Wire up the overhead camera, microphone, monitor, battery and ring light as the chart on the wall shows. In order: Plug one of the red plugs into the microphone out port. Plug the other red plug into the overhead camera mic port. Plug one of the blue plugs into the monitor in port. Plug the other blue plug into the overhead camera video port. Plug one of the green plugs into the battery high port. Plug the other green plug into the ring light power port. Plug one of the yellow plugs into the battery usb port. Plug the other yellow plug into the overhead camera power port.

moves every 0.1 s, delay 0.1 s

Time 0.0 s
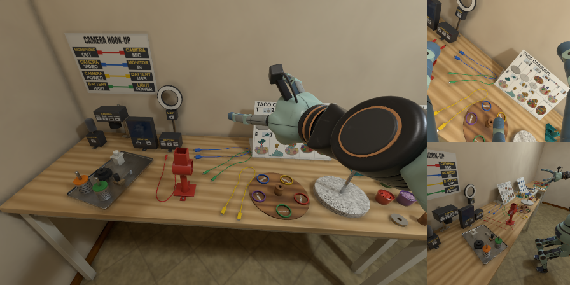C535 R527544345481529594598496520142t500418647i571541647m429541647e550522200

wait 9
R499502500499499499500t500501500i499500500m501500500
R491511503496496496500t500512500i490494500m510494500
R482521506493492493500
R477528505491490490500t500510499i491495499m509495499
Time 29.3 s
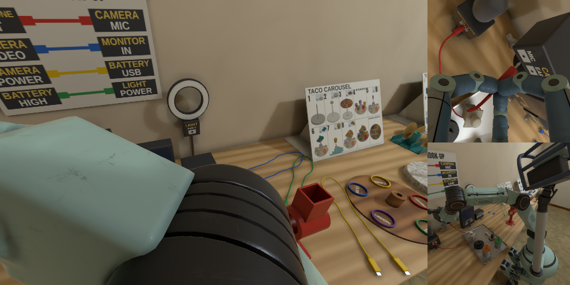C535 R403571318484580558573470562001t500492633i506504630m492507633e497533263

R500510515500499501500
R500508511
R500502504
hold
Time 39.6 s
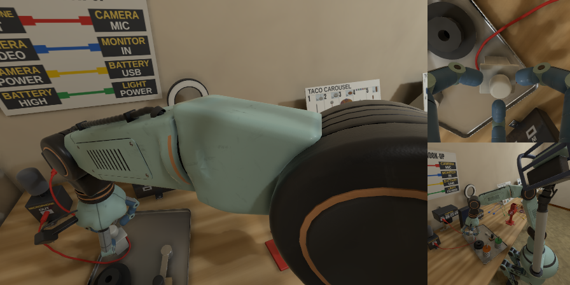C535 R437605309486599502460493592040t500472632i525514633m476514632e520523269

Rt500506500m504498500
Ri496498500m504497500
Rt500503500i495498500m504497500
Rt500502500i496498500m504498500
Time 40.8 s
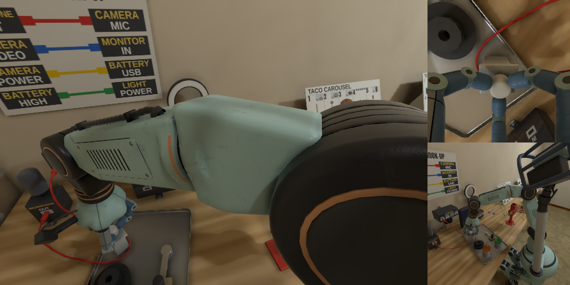C535 R437605309486599502460493592022t500482632i517509632m484509632e520523269

Rm508496496
hold
R500499500500502500500
R501498500500507500500i493497496
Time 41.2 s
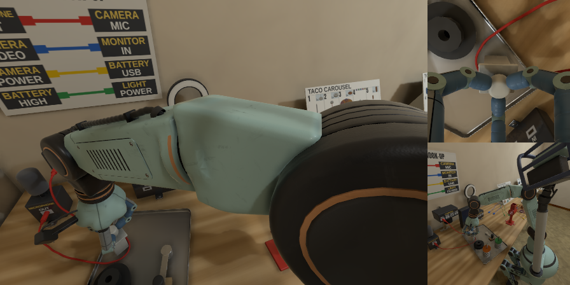C535 R437605309486599502461493592020t500482632i517509632m484509632e520523269

R502498501500512500500
R502498501500516500500
R502499501500518500500
R503499501500519500500
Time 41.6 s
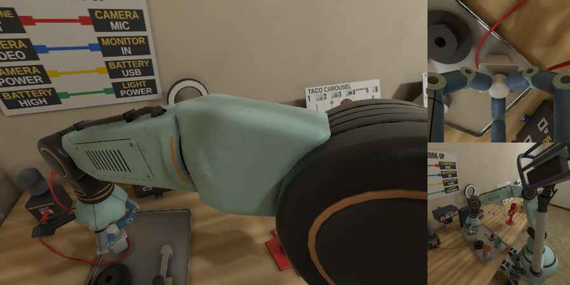C535 R437605309487599504480493598020t500483632i516509632m484509632e521523269

R503499501500519500500
R503500501500519500500
R502500501500519500500
R502500501500518500500
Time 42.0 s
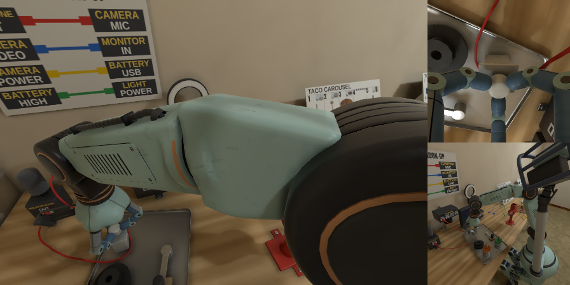C535 R439605310488599508508493599020t500483632i516509632m484509632e521522268

R502500501500517500500
R502500501500516500500
R502501501500513500500
R502502501500508500500
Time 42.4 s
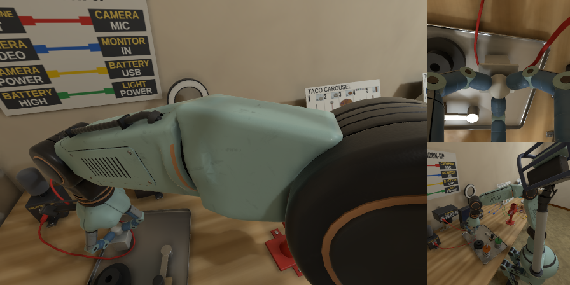C535 R439605310491599510533493594020t500483632i516509632m484509632e521522268

R501502500500504500500
hold
hold
Rt500503498i495498498m506497497
Rt500501499i498499499m502499499
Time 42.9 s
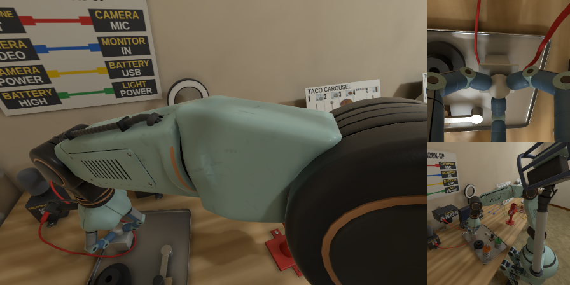C535 R440605310491599511538493592020t500483632i516509632m484509632e521522268

Rt500499500i501500500m499501500
Rt500497500i503502500m497502500
Rt500495500i504503500m496503500
Rt500491500i508505500m492504500
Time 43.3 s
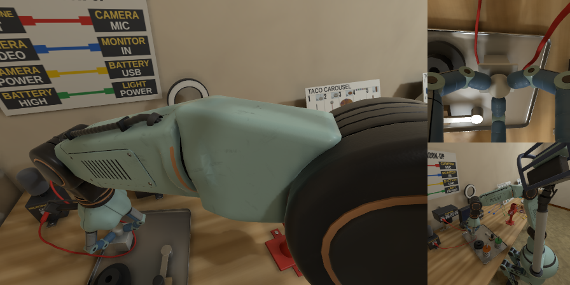C535 R440605310491599511538493592024t500481632i518509632m483510633e521522268

Ri506504500m494503500
Ri503502500
Rm499501500
hold
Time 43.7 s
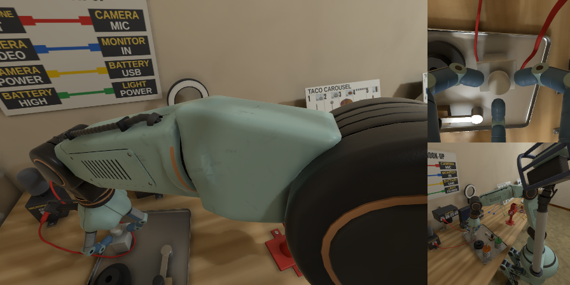C535 R440605310491599511538493592040t500472632i525514632m476514633e521522268

hold
R500499500
R500498500
R500495500
R500491500
R500483500
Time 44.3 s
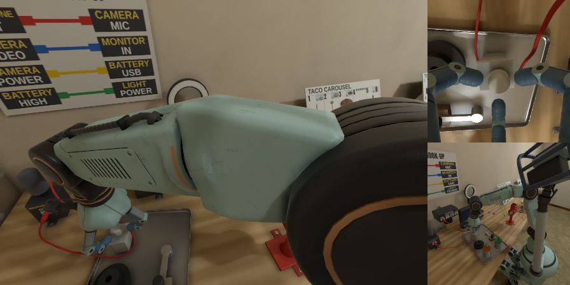C535 R440604310491599511538493592040t500472632i525514632m476514633e522522268

R500478500
R500484500
hold
hold
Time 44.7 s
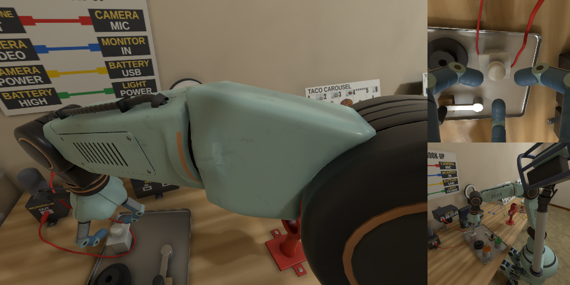C535 R440597310491599511538493592040t500472632i525514632m476514633e523521267

hold
hold
hold
R500500501
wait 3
